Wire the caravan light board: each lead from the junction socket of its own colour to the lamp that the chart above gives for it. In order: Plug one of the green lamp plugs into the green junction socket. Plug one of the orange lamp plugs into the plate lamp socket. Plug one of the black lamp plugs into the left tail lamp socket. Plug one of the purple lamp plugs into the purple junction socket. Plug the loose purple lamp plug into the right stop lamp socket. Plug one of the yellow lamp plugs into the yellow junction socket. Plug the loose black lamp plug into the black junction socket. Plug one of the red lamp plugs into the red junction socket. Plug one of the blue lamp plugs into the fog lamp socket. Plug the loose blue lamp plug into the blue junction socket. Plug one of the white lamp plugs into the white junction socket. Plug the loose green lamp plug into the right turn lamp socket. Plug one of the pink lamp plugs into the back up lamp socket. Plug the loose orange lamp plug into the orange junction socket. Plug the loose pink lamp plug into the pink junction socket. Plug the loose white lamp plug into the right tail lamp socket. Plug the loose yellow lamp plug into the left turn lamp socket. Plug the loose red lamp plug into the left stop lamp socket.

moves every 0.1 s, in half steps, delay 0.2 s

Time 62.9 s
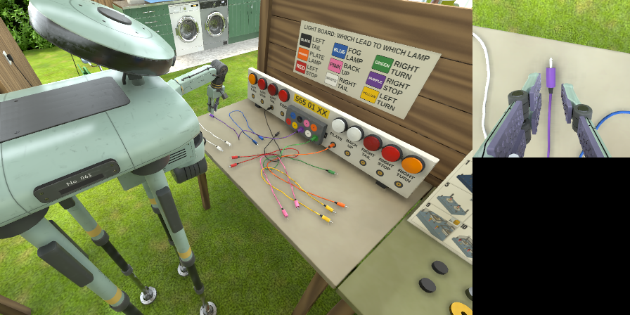C543 R465677532481598507569509572024e416626460

R499520498
R500508500
hold
R500504500500500500476
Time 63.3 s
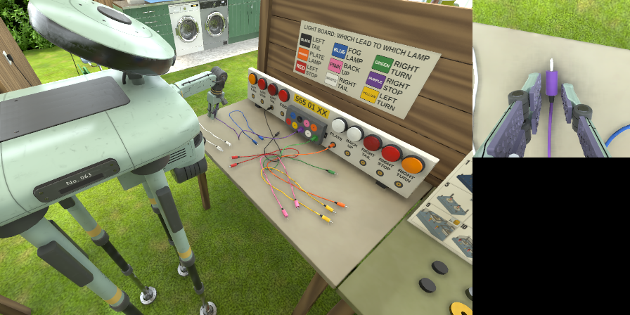C543 R464685531480598507569509572024e415629460

hold
hold
R500502500
hold
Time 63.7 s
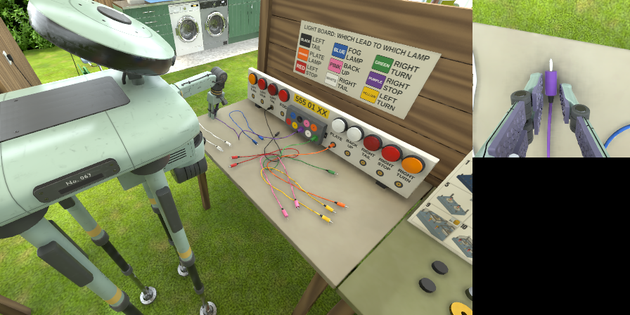C543 R464686531481598507569508572017e415629460

hold
hold
hold
R502490499
